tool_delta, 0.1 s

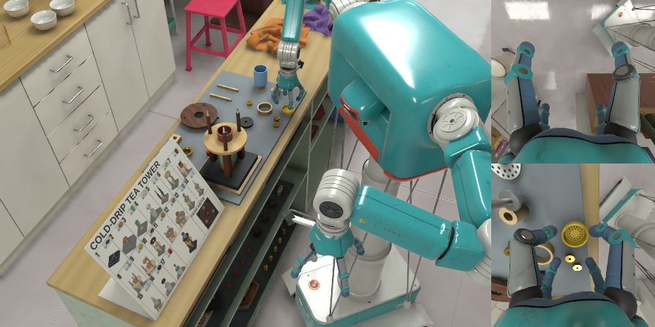R 97 1249 1479, 0 100 0, 17 0 -99, 64, tips 0 -39 123, 39 0 123, 0 39 123, -39 0 123. L 124 905 562, 0 100 0, -34 0 94, 126, tips 0 73 123, 73 0 123, 0 -73 123, -73 0 123. Base. Camera 2118, -4 73 68, 100 5 0

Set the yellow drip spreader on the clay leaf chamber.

R500500515500500500501t500500500i500500500m500500500r500500500 L500500500500500500500 B500500500
